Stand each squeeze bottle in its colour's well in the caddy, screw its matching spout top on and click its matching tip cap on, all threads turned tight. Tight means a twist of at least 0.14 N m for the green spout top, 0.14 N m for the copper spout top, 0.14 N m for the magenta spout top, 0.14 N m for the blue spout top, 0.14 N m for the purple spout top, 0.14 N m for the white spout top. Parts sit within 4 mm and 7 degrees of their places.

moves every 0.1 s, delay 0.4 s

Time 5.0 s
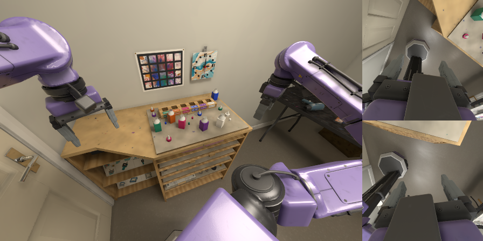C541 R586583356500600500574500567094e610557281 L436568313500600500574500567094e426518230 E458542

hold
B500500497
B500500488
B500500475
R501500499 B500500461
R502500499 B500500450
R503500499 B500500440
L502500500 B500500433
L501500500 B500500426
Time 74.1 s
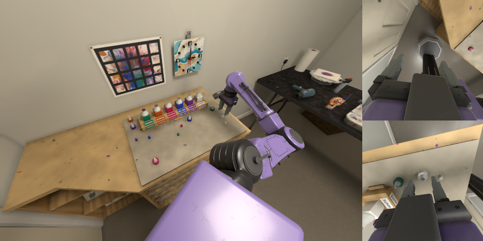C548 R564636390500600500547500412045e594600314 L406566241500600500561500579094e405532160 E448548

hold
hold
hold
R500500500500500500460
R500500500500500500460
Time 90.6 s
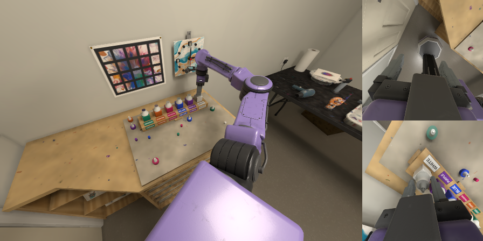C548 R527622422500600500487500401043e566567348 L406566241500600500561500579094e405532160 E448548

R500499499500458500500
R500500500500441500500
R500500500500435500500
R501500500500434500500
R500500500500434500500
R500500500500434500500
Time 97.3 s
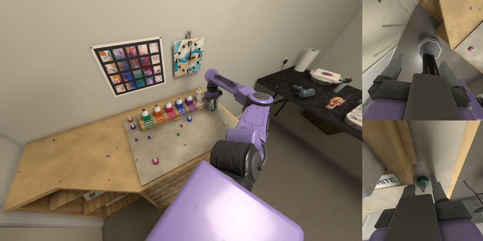C548 R552646407515595473588500547045e573582344 L406566241500600500561500579094e405532160 E448548

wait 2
R497488499500495500500
R493476497500487500500
R480467491500469500500
R466465484500453500500
R453468479500440499500
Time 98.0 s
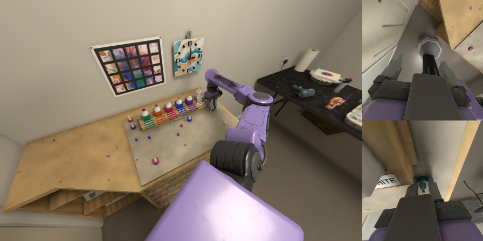C548 R552646407515595473588500547031e573581344 L406566241500600500561500579094e405532160 E448548

R445471477500435499500
R440475477500432499500
R437477477499432500500
R435479477499432500500
R433481477499432500500
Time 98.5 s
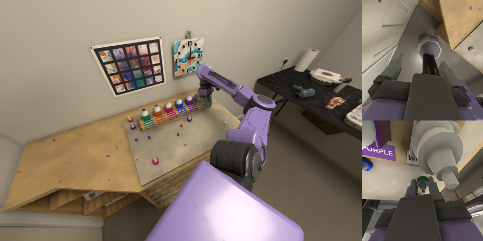C548 R541633402527595485551499586031e575584342 L406566241500600500561500579094e404532160 E448548

R432482477499431500500
R431483477500431500500
R429484477500431500500
R428485477500431500500
R427486477499431500500
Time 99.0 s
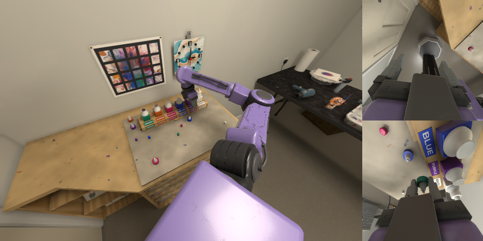C548 R515624393528595513458500591031e573580345 L406566241500600500561500579094e405532160 E448548

R425487477499430501500
R424488478499430501500
R424490479500430501500
R423491483500431501500
R424493487500433501500e459484509
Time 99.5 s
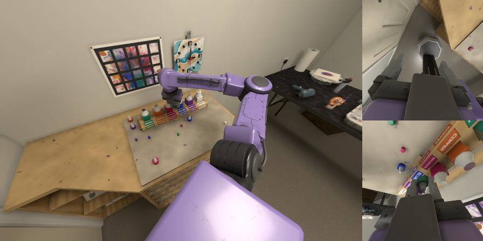C548 R486618384507595531401501517031e566567349 L406566241500600500561500579094e405532160 E448548

R434497495499441502500
R449501502499452502500
R466503506500467502500
R480502506500479502500
R490501505
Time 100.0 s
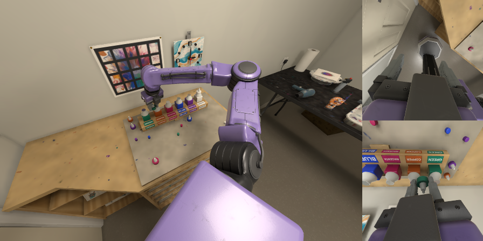C548 R456614376480595522430502428031e552556352 L406566241500600500561500579094e405532160 E448548

hold
R498500501500499500500
hold
hold
hold
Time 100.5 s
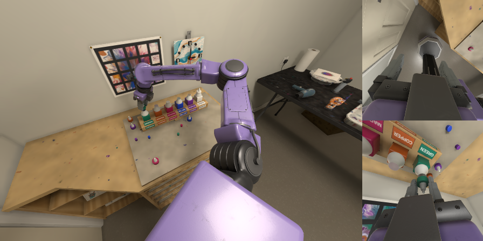C548 R444614378471595511463500407031e542555354 L406566241500600500561500579094e405532160 E448548

R501504500
R501508500
R501512500
R500513500
R500512499
R500509499
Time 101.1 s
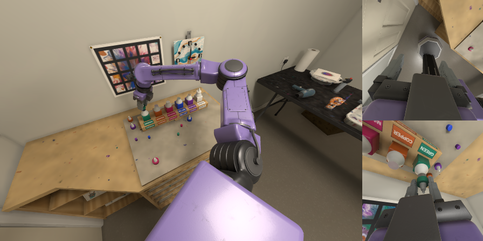C548 R444614378471595511463500407031e542555354 L406566241500600500561500579094e405532160 E448548

R500505500
R500503500
hold
hold
hold
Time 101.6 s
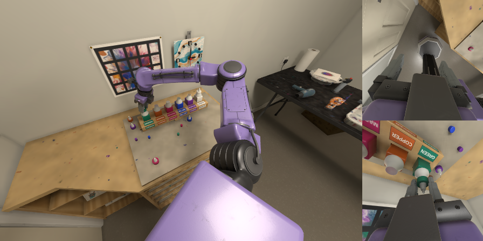C548 R444619378471595511463500407031e542557354 L406566241500600500561500579094e405532160 E448548

R500502500500500500512
hold
hold
hold
hold
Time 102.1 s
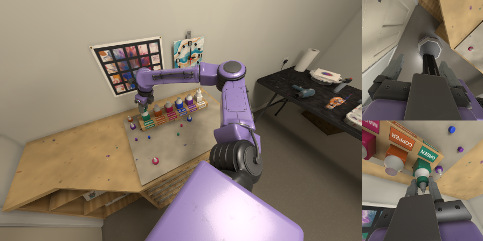C548 R444619378471595511463500407031e541557355 L406566241500600500561500579094e405532160 E448548

hold
R500500500499494494500
R500500499498487489500
R500501499497482484500
R500501499496480482500
R500500499496479481500
R501500499496480483500
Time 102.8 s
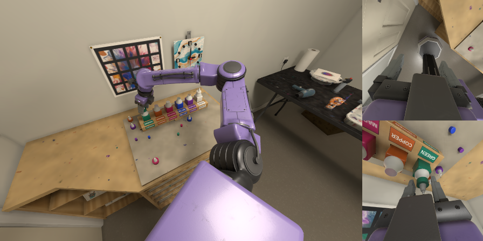C548 R444620378472595511464500407043e541557354 L406566241500600500561500579094e405532160 E448548

R501500499498486488500
R501500500499493493460
R500500500500498497460
R500500500500499499462
R500500500
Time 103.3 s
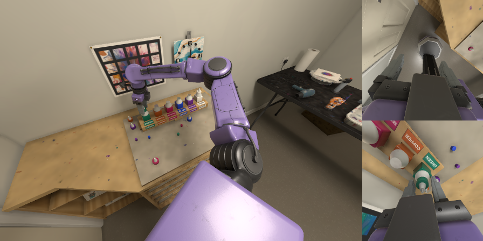C548 R445620378494600501491501400043e528553354 L406566241500600500561500579094e405532160 E448548

hold
hold
R501500500500523500500e501499500
R501500500500546500500
R501500500500565500500
R500500500500571500500
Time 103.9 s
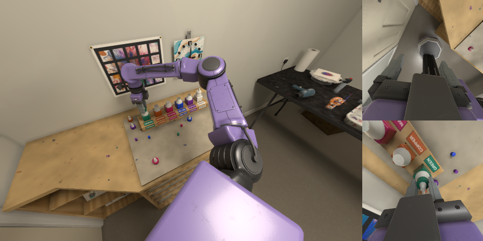C548 R444620378500600500498500400031e524553353 L406566241500600500561500579094e405532160 E448548

R500500499500572500500
R500500499500572500500
R500500499500572500500e493484492
R501500500500573500500
R501500500500573500500
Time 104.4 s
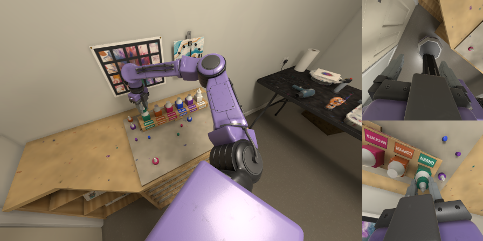C548 R445621378500600500443500418031e523550352 L406566241500600500561500579094e405532160 E448548

R501500499499573500500
R500500499499573500500e488483488
R500500499499572500500
R500500499499572500500
R500500499499572500500
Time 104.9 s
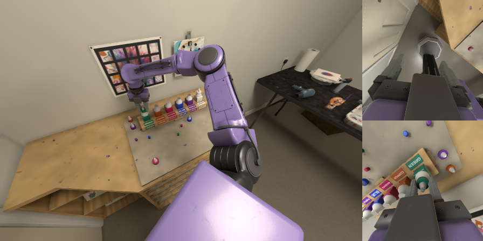C548 R445621378499600500400499507031e520543349 L406566241500600500561500579094e405532160 E448548

R500500499499573500500e483484484
R500500499499573500500
R500500499499573500500
R500500499499572500500
R500500499499572500500e480489481
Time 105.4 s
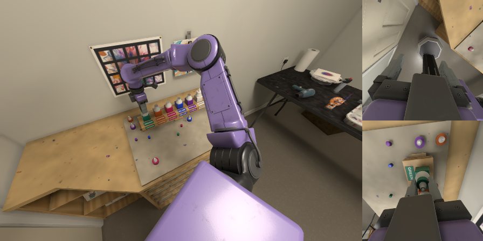C548 R445621378499600500454499589031e515535343 L406566241500600500561500579094e405532160 E448548

R500500499499572500500
R500500499499573500500
R500500499499573500500
R500500499499573500500
R500500499500572500500e481496482
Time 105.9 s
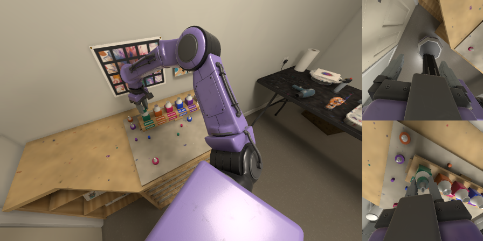C548 R445621378500600501553500585031e507529335 L406566241500600500561500579094e405532160 E448548

R500500499500572500500
R500500499500572500500
R500500499500572500500
R500500499500569500500
R500500499500550500500
